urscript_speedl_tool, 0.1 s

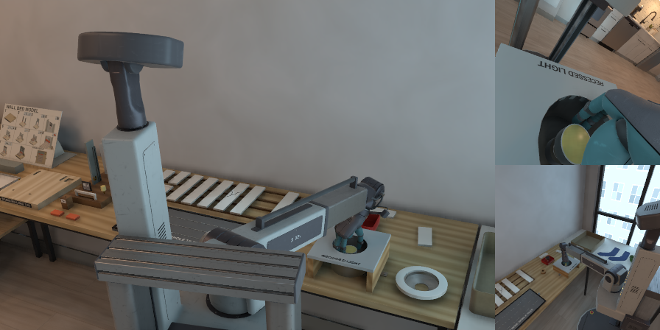R 294 1125 1630, 5 100 4, -87 7 -48, 56, tips 15 12 122, 24 84 123, 6 83 122, -9 32 79, -18 32 71. Base. Camera 1196, -3 43 90, 100 6 0

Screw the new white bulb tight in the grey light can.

speedl(in_tool([0.002, 0.002, 0.001, 0.00, 0.00, 0.00]), a=5)
rq_move(98)
set_thumb([0.000, 0.000, 0.000])
set_index([0.000, 0.000, 0.000])
set_middle([0.000, 0.000, 0.000])
set_ring([0.000, 0.000, 0.000])
set_little([0.000, 0.000, 0.000])
set_base([0.000, 0.000, 0.00])
